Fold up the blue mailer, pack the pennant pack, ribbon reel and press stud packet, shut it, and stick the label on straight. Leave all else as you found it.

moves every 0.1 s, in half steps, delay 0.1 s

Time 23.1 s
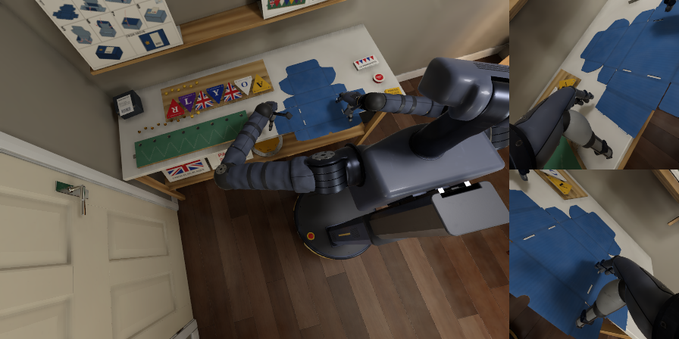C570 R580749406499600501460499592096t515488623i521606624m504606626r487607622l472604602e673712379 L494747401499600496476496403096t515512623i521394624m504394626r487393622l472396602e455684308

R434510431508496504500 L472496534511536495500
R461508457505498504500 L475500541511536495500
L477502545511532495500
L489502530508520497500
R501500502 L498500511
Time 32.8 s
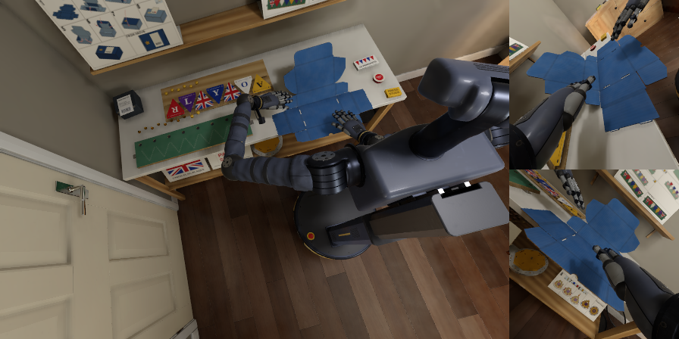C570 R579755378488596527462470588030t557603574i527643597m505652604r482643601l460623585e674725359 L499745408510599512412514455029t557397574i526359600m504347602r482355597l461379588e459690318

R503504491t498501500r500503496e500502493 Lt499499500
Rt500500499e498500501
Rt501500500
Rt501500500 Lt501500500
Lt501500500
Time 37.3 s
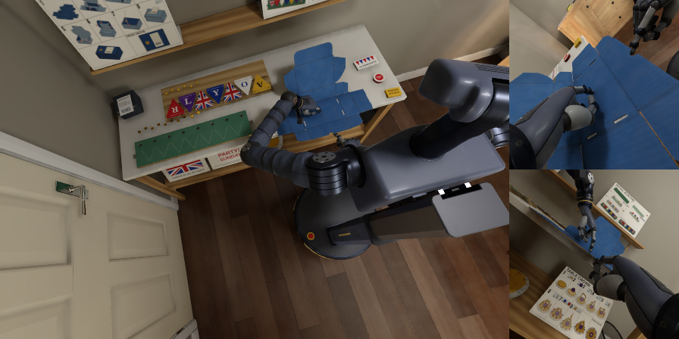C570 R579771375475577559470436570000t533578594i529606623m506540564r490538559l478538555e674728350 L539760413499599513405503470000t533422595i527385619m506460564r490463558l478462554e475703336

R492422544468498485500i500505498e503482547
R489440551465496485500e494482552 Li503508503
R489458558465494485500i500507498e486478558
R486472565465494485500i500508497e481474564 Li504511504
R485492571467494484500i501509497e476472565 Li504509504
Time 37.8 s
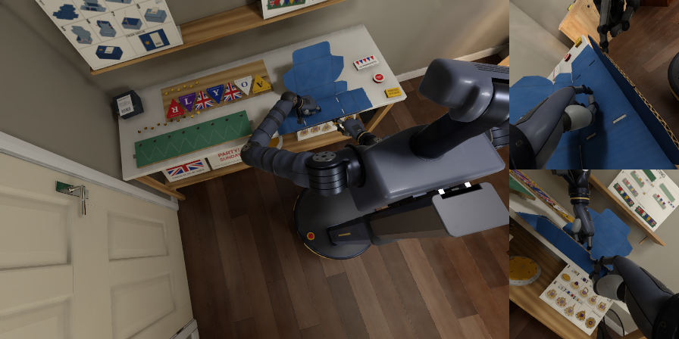C570 R577754386485593534461463584000t533578594i528603624m506540564r490538559l478538555e675723362 L539761413499599513405503469000t533422595i526385619m506460564r490463558l478462554e475703336

R485508571467496484500i501510496 Li505510504
R489510548479498490500i501511496 Li505511504
Ri500512495 Li505512504
R501506509 Li505513504
R502504506498502497500 Li505514505
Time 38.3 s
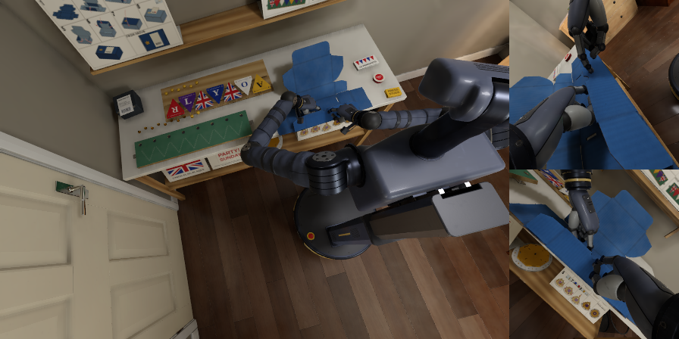C570 R574753397493599513454485588000t533578594i528605623m506540564r490538559l478538555e670718373 L539760413499599513405503469000t532422595i526386620m506460564r490463558l478462554e475703336

R510488486494500495500i500512495 Lt500500499i506514505
R518472466491498494500i500511495 Li506515505
R532478454492492496500i500507497
R543492454496486498500i500503499e551480489 Li505514504
R558508465499478498500e580462486 Li505514504
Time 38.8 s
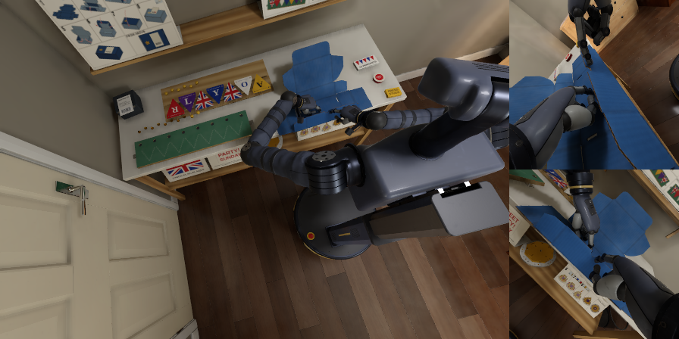C570 R578749390495599509451490587000t533578594i529618618m506540564r490538559l478538555e673717373 L539760414499599513405504469000t532422594i529387621m506460564r490463558l478462554e475703336

R570516482500472500500i499498501e601442482 Li504515504
R580518504501470502500i499496502e611418478
R586518519501472502500i500493503e607402476 Li503515504
R588514527501476502500i500493503e595398472 Li503515504
R584512527501480502500e576406470
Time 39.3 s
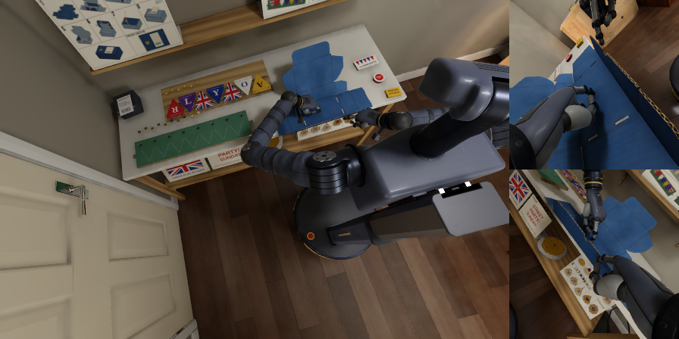C570 R598752388493599509431489572000t533578594i529615619m506540564r490538559l478538555e699699368 L539760414500599513405504469000t532422594i530389621m506460564r490463558l478462554e475703336

R552506520499488503500
Li502515504
hold
hold
Li502516504
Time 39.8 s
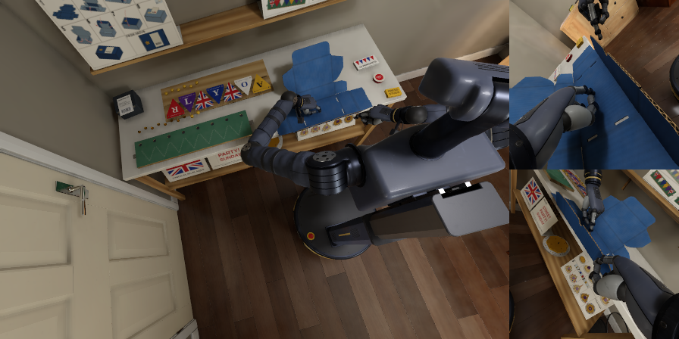C570 R609754391490599508425487565000t533578594i529610621m506540564r490538559l478538555e709686363 L539760414500599513405504469000t532422594i530389621m506460564r490463558l478462554e475703336

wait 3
Li501516503
hold
R497502499
hold
R498500501 Li501515504
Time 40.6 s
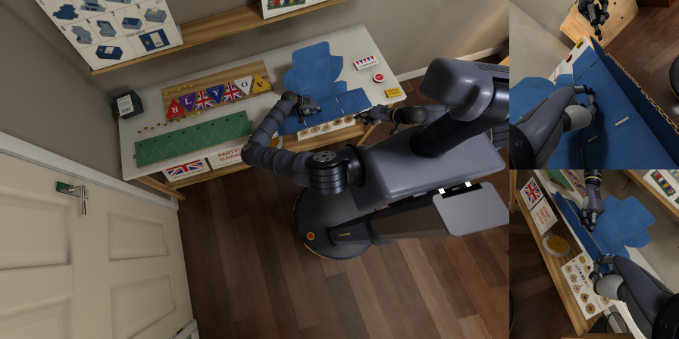C570 R609754391490599508425487565000t533578594i529610621m506540564r490538559l478538555e709686364 L540760414500599513405504469000t532422594i529390621m506460564r490463558l478462554e475703336

hold
R515500511498494497500
R545502530495482493500 Li501516505
R548494549493476490500
R522480565492474488500 Li501518505
R494476572491472487500 Li501517505
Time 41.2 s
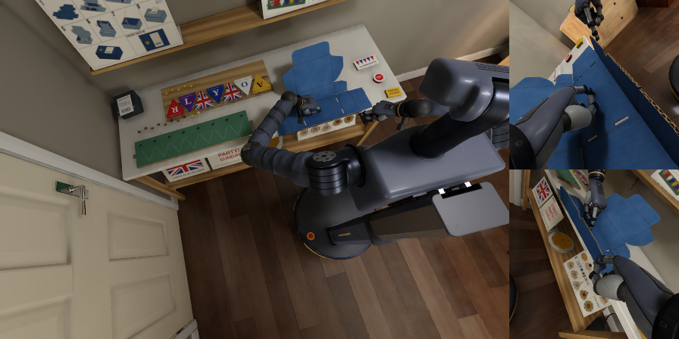C570 R616754397494600504418493557000t533578594i529610621m506540564r490538559l478538555e712678364 L540760413500599513405504469000t532422594i529390621m506460564r490463558l478462554e475703336

R478484571494468487500
R471490561496466491500 Li502516504
R466494553497466495500
R457498544498466497500
R450498537499466496500i500502499
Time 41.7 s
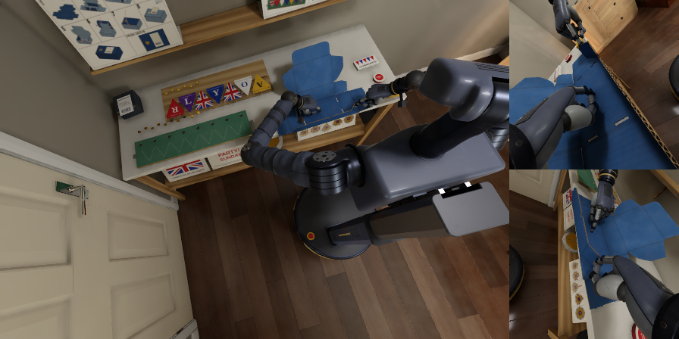C570 R612750414503600499405503530000t533578594i529609622m506540564r490538559l478538555e703676379 L540760413500599513405504469000t532422594i529390622m506460564r490463558l478462554e475703336

R443500522501466497500e443508551
R433504505500466500500
R433512483500468500500
R439522457500472500500i500502499
R457524452499480498500 Li501515504
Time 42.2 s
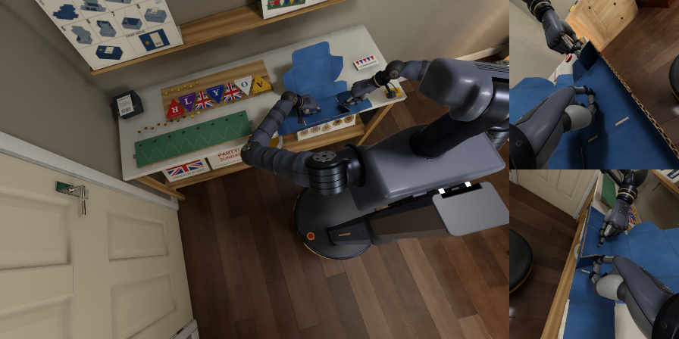C570 R596750418505600500400505498000t533578594i528609621m506540564r490538559l478538555e688680391 L540760414500599513405504469000t532422594i529391622m506460564r490463558l478462554e475703336

R479514473500490500500i500502500
R495504493
R500500500500500500500i501500500
R497498514500504500500i501500500
R494492541500512500500
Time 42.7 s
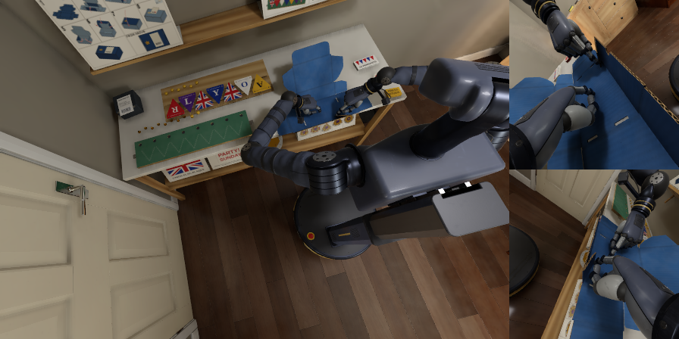C570 R590753411505600501401505489000t533578594i528612621m506540564r490538559l478538555e684682393 L540760413500599513405504469000t532422594i529390622m506460564r490463558l478462554e475703336

R495480557499524498500i501499500
R503462551501532497500i500499500
R515450533501538497500i500499500
R523448513496538498500e530468491
R527452501494538499500e534470486 Li501515503
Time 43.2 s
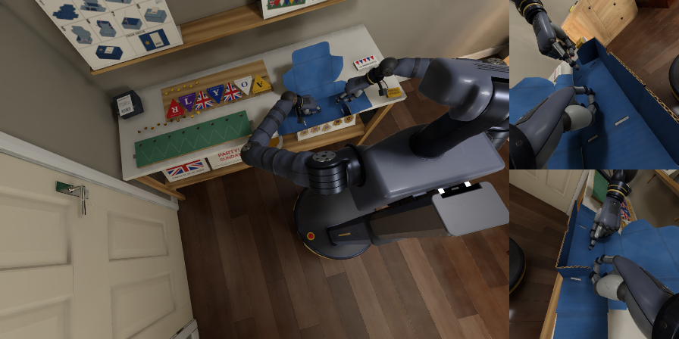C570 R591746422506600499401506513000t533578594i529610621m506540564r490538559l478538555e684679394 L540760413500599513405504470000t532422594i529390621m506460564r490463558l478462554e475703336

R527458496492538503500e534478482
R529470500491538504500
R533484509491536504500 Li501516504
R534496521489536505500 Li501517504
R533502533489536505500
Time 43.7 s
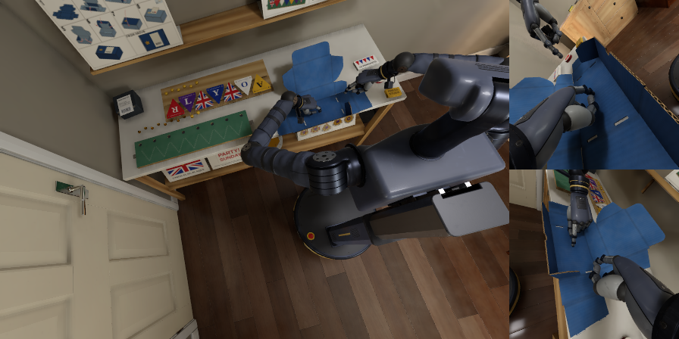C570 R599736422502600490411506546000t533578594i529610621m506540564r490538559l478538555e694674389 L540760413500599513405504469000t532422594i529390621m506460564r490463558l478462554e475703336

R532506551487536506500
R534508571487534506500 Li501517505
R523516584487528506500
R499532583492518506500
R483550575495512506500 Li502516504
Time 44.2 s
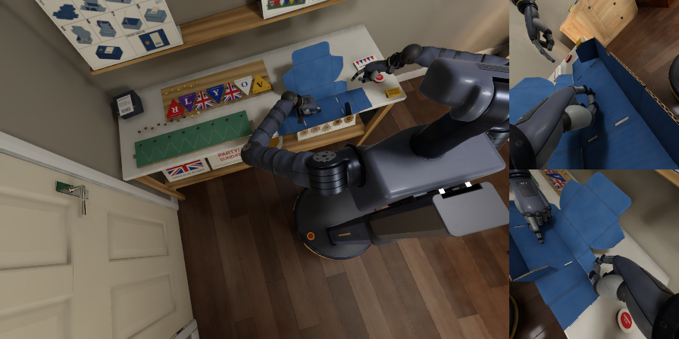C570 R608738437491597479430509571000t533578594i529610621m506540564r490538559l478538555e695674387 L540760413500599513405504469000t532422594i529391621m506460564r490463558l478462554e475703336

R478564561496514505500e452530525
R477568530499514503500e462530516
R473566485501512502500e482526502
R478540450503510501500
R494490431
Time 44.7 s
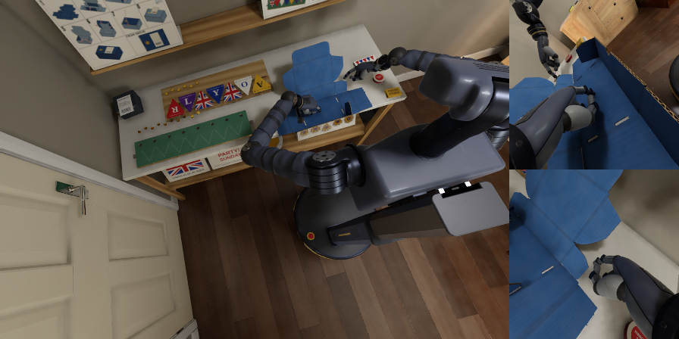C570 R602754448485596477439509579000t533578594i529610621m506540564r490538559l478538555e685682393 L540760414500599513405504469000t532422594i529391621m506460564r490463558l478462554e475703336

R495458428505500497500
R475458432513498487500
R450468447517498479500 Li501515504
R428482462519496475500
R416502480516496477500i501500500
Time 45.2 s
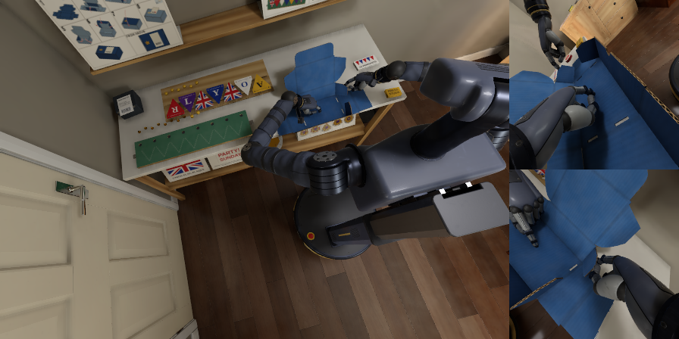C570 R597747430492599486441507581000t533578594i528610621m506540564r490538559l478538555e689681390 L540760413500599513405504469000t532422594i529391622m506460564r490463558l478462554e475703336

R415528500510498486500
R432536507504498492500
R466524504
Ri501501500
hold
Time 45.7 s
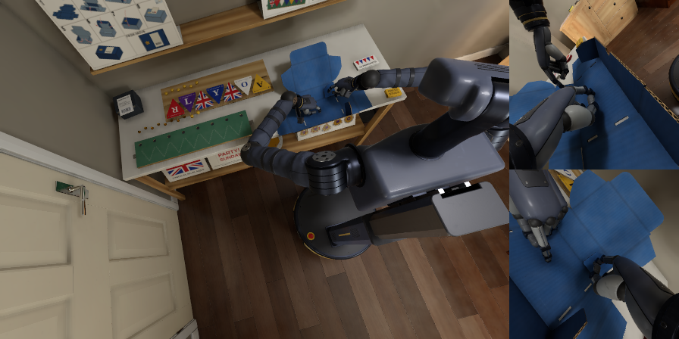C570 R580752429504600495441507580000t533578594i529609622m506540564r490538559l478538555e671688397 L539760413500599513405504470000t532422594i529390621m506460564r490463558l478462554e475703336

R506496491500498500500e507492500
R513488469500494500500e525488495
R524478457501488502500e540486487 Li501515504
R534470457501482502500e552478484
R542462469501474502500i499500500e558464482
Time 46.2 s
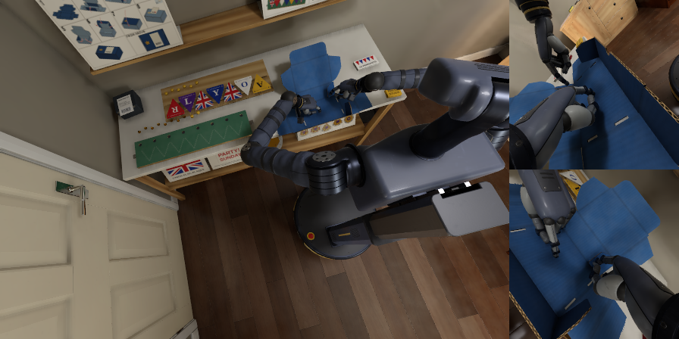C570 R583749423504600496437506577000t533578594i529610622m506540564r490538559l478538555e676686396 L539760413500599513405504470000t532422594i529390621m506460564r490463558l478462554e475703336

R545454488502468503500e563454479
R548452503502464503500e562446477 L496512498
R551456511501462502500 L499498506
R551464514501460504500 L490488507
R553478514501462504500 L468484500
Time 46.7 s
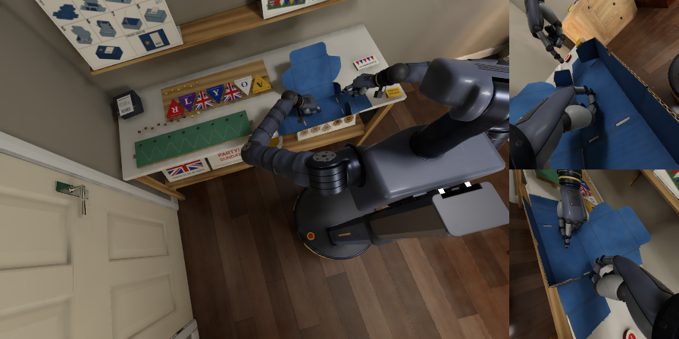C570 R596737420502600499417502555000t533578594i528610622m506540564r490538559l478538555e692674390 L540759414499599512405503470000t532422594i530395623m506460564r490463558l478462554e475702337

R557494512501462504500 L457490490i499508501
R563506510502462506500 L457504486i499493498
R568516511503462508500 L467518486i499486496
R571526512501462509500 L478526489i499488497
R571532512500462510500 L489528491i499492498
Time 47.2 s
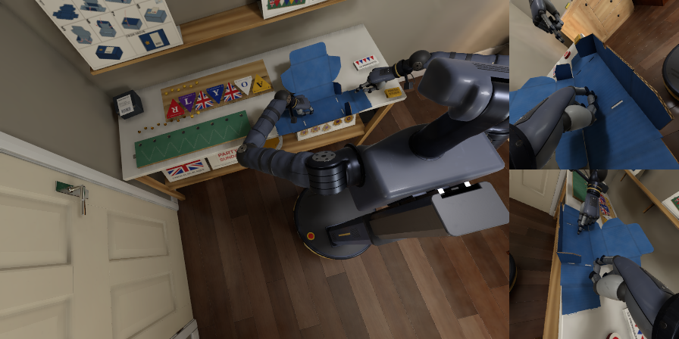C570 R612736423497600501402497522000t533578594i528610622m506540564r490538559l478538555e703668381 L530759412497599512405501470000t532422594i529399624m506460564r490463558l478462554e471700333

R568536511501464512500 L497526495i500493498
R563540510503464515500
R559546508508466519500
R555554506512470521500 L503516498i502501501
R553560503514474524500
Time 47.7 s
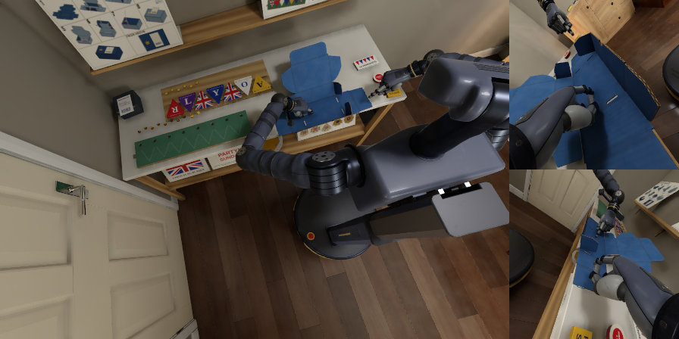C570 R629746426484599501402484488000t533578594i528610622m506540564r490538559l478538555e707673375 L529760411499599513405503470000t532422594i528386620m506460564r490463558l478462554e471701331

R542550501512480521500 Li502503501
R520526501507490510500 Li502505502
hold
R498502501 Li502505502
Li502506502
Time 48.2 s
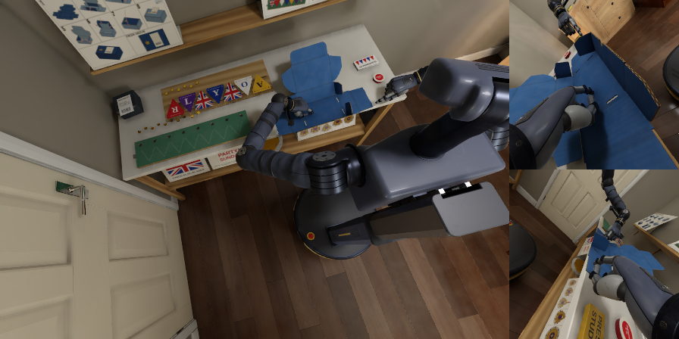C570 R637755426469595506408472473000t533578594i528610622m506540564r490538559l478538555e706679373 L529760411499599513405503470000t532422594i528386620m506460564r490463558l478462554e471701331

Li502507503
Li502508503
Li502508503
R501502502501500502500 Li502508503
R510514500510500508500 Li502509503
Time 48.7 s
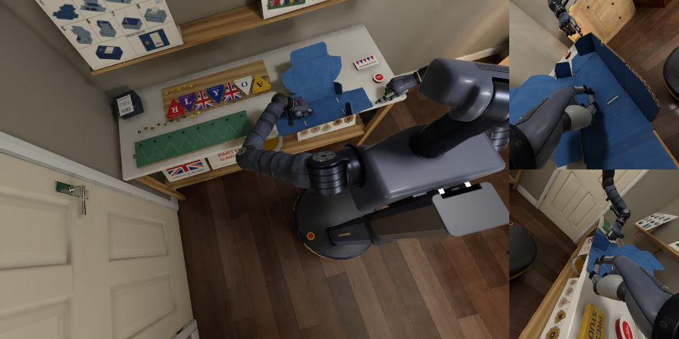C570 R637755426470595506408472473000t533578594i528610622m506540564r490538559l478538555e706679373 L529760411499599513405503470000t532422594i528387620m506460564r490463558l478462554e471701331

R519528499520502515500
R519538499525506519500 Li502510503
R514544500524506520500 Li502510504
R504552499520508523500e494552473 Li502510504
R492556498517510525500e483570468 Li502511504e500496507
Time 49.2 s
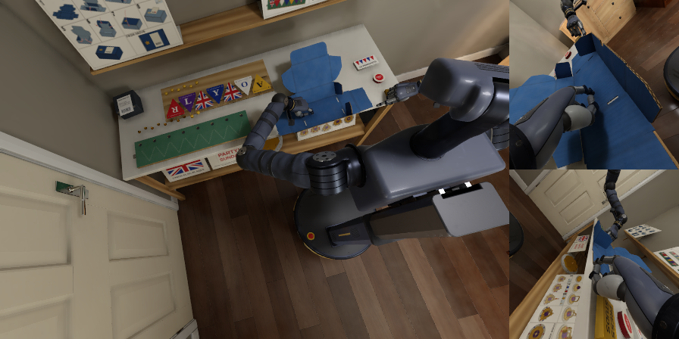C570 R641764426456586524412463470000t533578594i528610622m506540564r490538559l478538555e708684368 L529760411500599513405503470000t532422594i529388621m506460564r490463558l478462554e471701331

R470542501511508517500e479564476 Li502511503
R452516508506504508500e478546489
R456494506m500500503e490524492 Li502510503
R470472509i497500500e503504491 L495518496i502510503
R477452513496502498500m500499503e508492494 Li502510503
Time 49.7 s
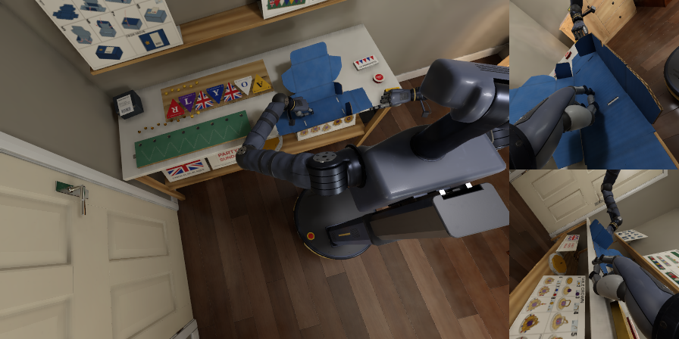C570 R633768426448579532415456471000t533578594i533609622m505541562r490538559l478538555e704697362 L530760411499599513405503470000t532422594i529389621m506460564r490463558l478462554e471700332

R480440516491502497500i493501500e508484502 L494518495i502511503
R474444515479500497500e501480519
R469448519471500496500i496501500 L497518495i502511503
R460448515467498498500i497502499 L499518496i502511503
R446448510467498501500m500500499
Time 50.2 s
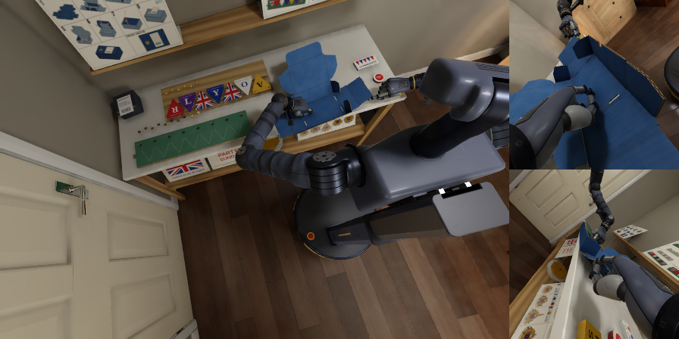C570 R627754429450585518414454477000t533578594i528609622m505540564r490538559l478538555e705693365 L529760411499599513405504469000t532422594i528390621m506460564r490463558l478462554e470700331

R436454505470498506500 Li503511503
R428464501473498511500
R423474494477498513500i500502499
R418482490483500514500e467522520
R420490482490506510500i501502499e478516510
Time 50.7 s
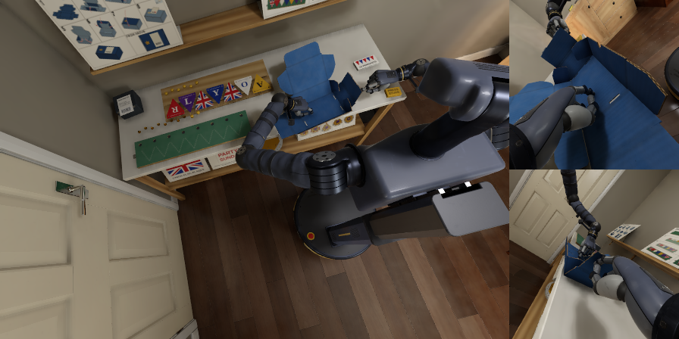C570 R608743428443582495419443488000t533578594i526609621m505540564r490538559l478538555e697695374 L529760412500599513405504469000t532422594i528391621m506460564r490463558l478462554e470700332

R423496475495510503500i502502500e489512502 Li503511503
R431504474500510493500i502501500
R437510478500510483500i502502500
R445520484503506479500 Li503510504
R452532489503502479500
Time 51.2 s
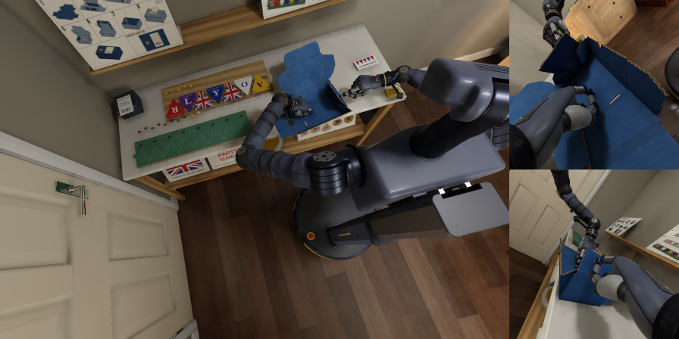C570 R589744422447585497415447496000t533578594i529611621m505540564r490538559l478538555e692697377 L529760412500599513405504469000t532422594i528391621m506460564r490463558l478462554e470700332

R458538492502500482500i500499500 Li503509503
R463540496502500484500
R468542495500502486500i499499500e471496525
R472540495501502487500 Li504508502
R483528497502500492500i499498501
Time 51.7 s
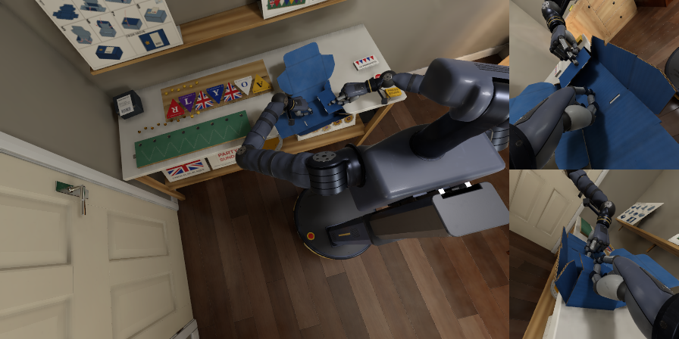C570 R579753420460591498409460496000t533579592i530612620m505540564r490538559l478538555e685697384 L529760412500599513405504469000t532422594i528391622m506460564r490463558l478462554e470700332

R496514501500500493500i498497501
R511486502500506483500i498496501
R529454504501514470500t499497505 L495522493i504507502
R545424506501518473500t500498503 Li504507502
R554410504498520479500t500500501
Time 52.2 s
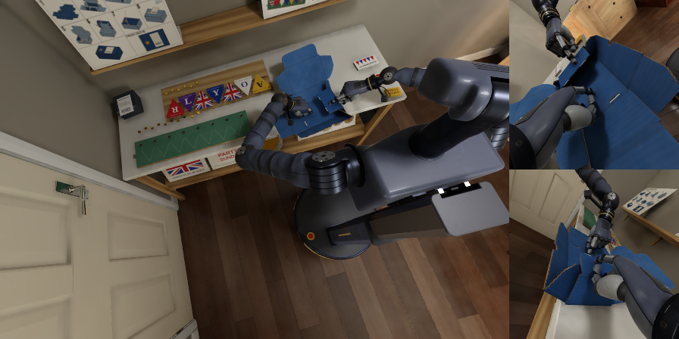C570 R583748420474596501404474501000t532578595i529612620m505540564r490538559l478538555e686688389 L529760412500599513405504469000t532422594i529390621m506460564r490463558l478462554e470700331

R545404496498524482500i499496502 L502518492
R528400491498528487500i500497502
R509424484498532489500t500500499i500499501
R496456481496534491500i501501500 Li503508502
R484484477494536492500i501502499
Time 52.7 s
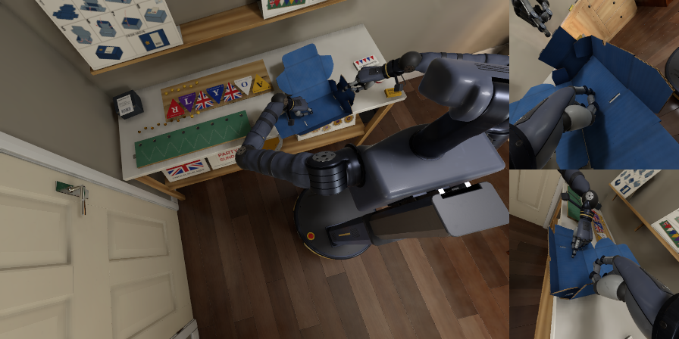C570 R592725417487599504405486526000t532578594i528608622m505540564r490538559l478538555e697670387 L529760412500599513405504469000t532422594i529390621m506460564r490463558l478462554e470700331

R475500474493538490500
R465512470495538489500e454520532
R459518472496538491500
R456524472494536492500
R458526473493536493500
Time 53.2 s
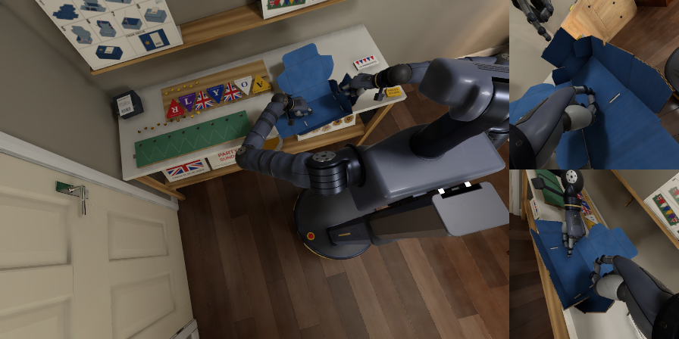C570 R584726410497600502419496558000t532578594i529609621m505540564r490538559l478538555e688674393 L529760412500599513405504469000t532422594i529390621m506460564r490463558l478462554e470700331

R472518483497524495500
hold
hold
hold
hold
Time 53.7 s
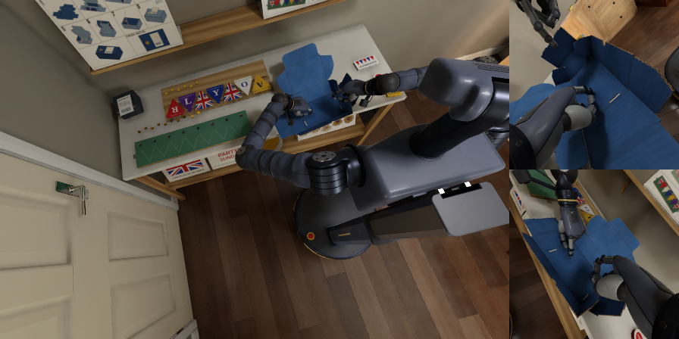C570 R579729406500600500428500569000t532578594i529609621m505540564r490538559l478538555e678680397 L529760412499599513405504469000t532422594i529390621m506460564r490463558l478462554e470700331

hold
Rt500495507i499500501m500500504r500500501
Rt498476522i497499501m500499519r500495508l500499502
Rt491442532i494497502m499523551r499506542l501497524 Li503509503
Rt488431523i494496502m499554555r497540561l498517548
Rt485437506m499564536r497565549l493556547
Rt490461496r498557520l491566522
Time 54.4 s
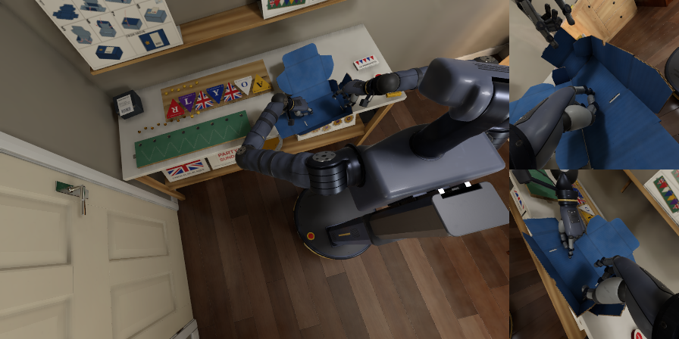C570 R579729406500600500427500569042t525526627i523607623m505560615r489544603l479535583e678680397 L529760412500599513405504469000t532422594i529390621m506460564r490463558l478462554e470700331

Rm500520500r501529501l497543499
Ri499500500r500515498l501514495
Rl501508496
R498502501r500505499
R484528494500494500500
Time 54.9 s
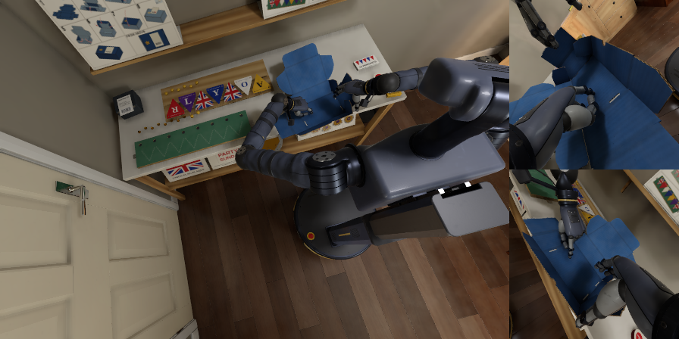C570 R579729406500600500427500569096t515488623i521606624m504606625r487606622l473600604e678680397 L529760412500599513405504469000t532422594i529390621m506460564r490463558l478462554e470700331

R468562488500484500500
R472582490e476538497
R484588498500496500500
R493578507
R495562513
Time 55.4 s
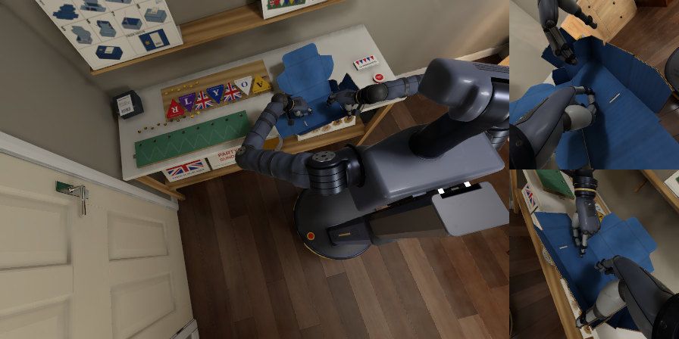C570 R574745405500600500423500563096t515488623i521606624m504606625r488607622l472604603e673688397 L529760412500599513405504469000t532422594i529390621m506460564r490463558l478462554e470700331

R490548521
R488538528
R489528530500500500500t499503501
R491522523t499503501
R496524515t499503501
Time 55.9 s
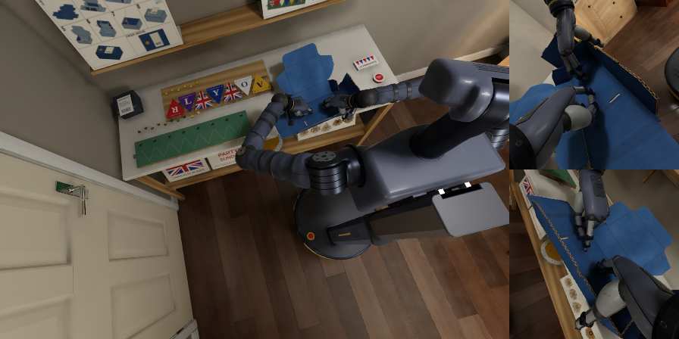C570 R571757410500600500422500563096t516486622i521606624m504606625r488607622l472604603e670693395 L529760412499599513405504469000t532422594i529390621m506460564r490463558l478462554e470700331

R500526507t499502501 L501518494
R504526502 L503506501
R504524502m499504501 L505488507
Rm499504501 L502458506496498505500i503506502
Rm499505501 L496430498497490502500i500499500
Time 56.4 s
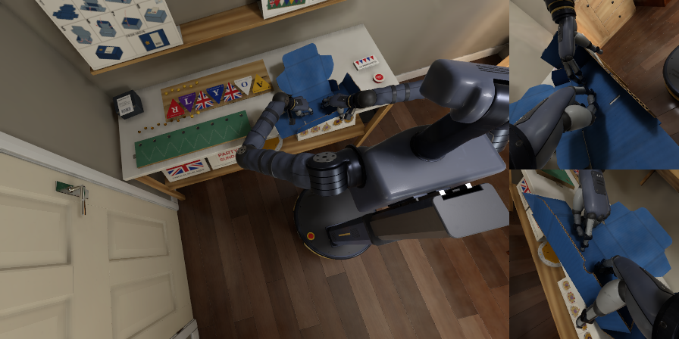C570 R570759412497600503422496563096t514488623i521606624m505603624r488607622l472604603e670695394 L530759411498599512405502470000t532422594i531396623m506460564r490463558l478462554e471700333

R503522501t501501500m498507501 L494428485498480501500i498493498
R503522501493500493500t501500500 L493440476497472499500i497493498
R504522502m498508502 L494450473496468498500i498495498
Rm499509501 L491460470495466496500
Rt500499500m499510501 L482474456495466493500
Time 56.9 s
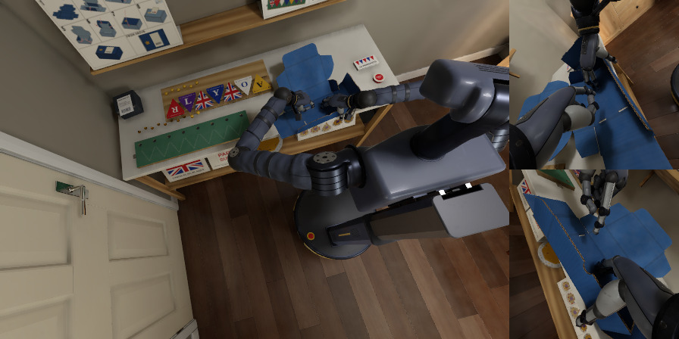C570 R570759412497600503422495562096t516489623i521606624m504603625r488607622l472604603e670695394 L529741406495599510413500451000t532422594i529391622m506460564r490463558l478462554e464693327

L469486441497466488500
Rm499508500 L464496430498466487500
L468500428498466487500
Rt499500500m500504501 L479502430498466489500
Rm500503501 L489506430500464493500
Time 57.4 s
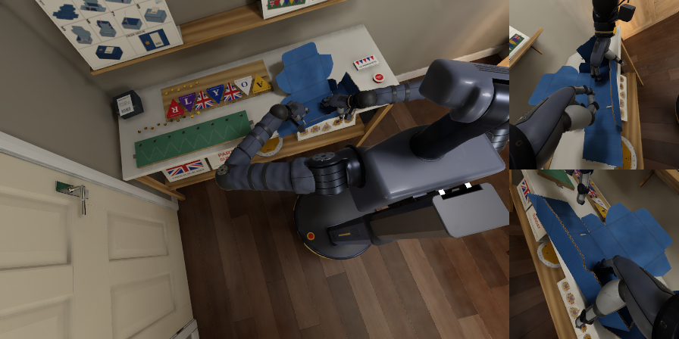C570 R570759412497600504422495562096t516488623i521606624m503610625r488607622l472604603e670695394 L522737389502600507434507425000t532422594i529390621m506460564r490463558l478462554e455684306

Rm500502501 L499520431499464496500
Rm500502501 L507538432499464498500
Rm500501501 L514560439499466498500
Rm500500501 L519574446499468498500
L515556465500480500500e513532484
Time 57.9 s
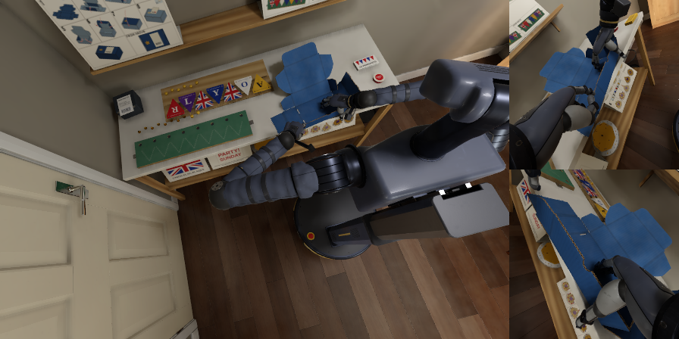C570 R570759412497600504422495562096t515488623i521606624m504609625r488607622l472604603e670695394 L523744369503600508462509408000t532422594i529390621m506460564r490463558l478462554e454679290

Rm500499501
hold
Rm501498501
hold
hold
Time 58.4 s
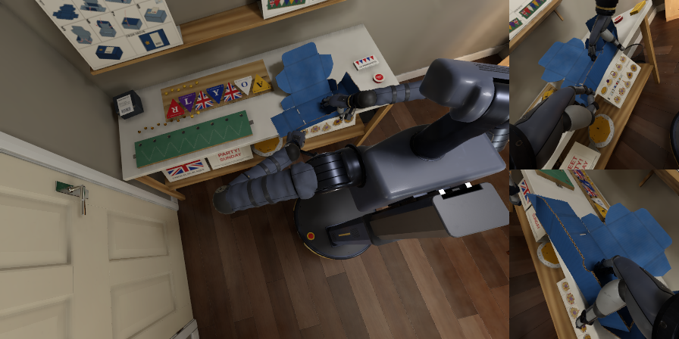C570 R570759412497600504422495562096t515487623i521606624m504609625r488607622l472604603e670695394 L525751365503600509470509405000t532422594i529390621m506460564r490463558l478462554e456683288

Rm500497502
hold
Rt499501500m500496502 L496504505
L496506505
hold
Rm500495502
Rt500501500 L499502503
